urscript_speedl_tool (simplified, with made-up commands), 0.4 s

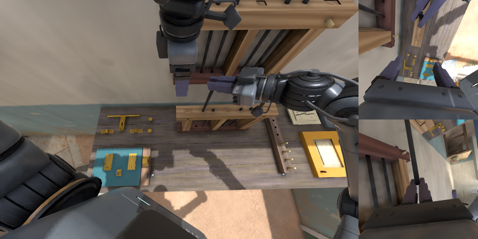R 105 322 236, -79 44 42, -47 0 -88, 11. L 4 271 217, 0 100 0, 4 0 -100, 81. Base. Camera 812, 0 94 34, 100 0 0

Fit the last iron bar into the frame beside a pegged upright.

right: speedl(in_tool([0.186, -0.001, 0.089, 0.00, 0.00, 0.00]), a=5)
right: rq_move(254)
left: speedl(in_tool([0.000, 0.000, 0.000, 0.00, 0.00, 0.00]), a=5)
left: rq_move(34)
set_base([0.000, 0.000, 0.000])
